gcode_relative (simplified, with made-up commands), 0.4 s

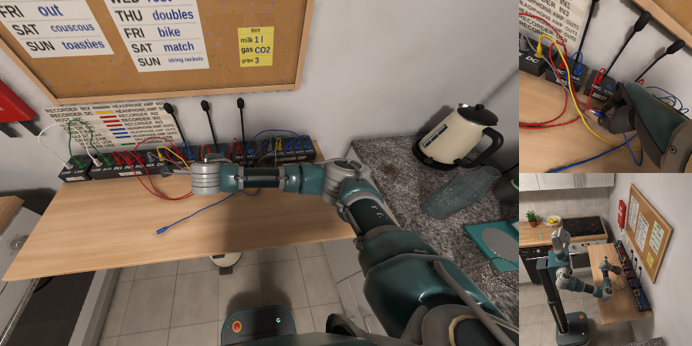R 549 105 1005, 20 14 -97, 97 -16 17, 0, tips 15 36 125, 16 57 126, 7 45 63, -10 43 56, -22 42 51. Base. Head -7 52. Camera 129 -12 1528, 62 -7 -78, -12 -99 0

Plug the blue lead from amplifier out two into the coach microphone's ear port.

G91 G1 X64.9 Y-1.9 Z-1.6 A-0.2 B-2.1 C-5.0 S0.0
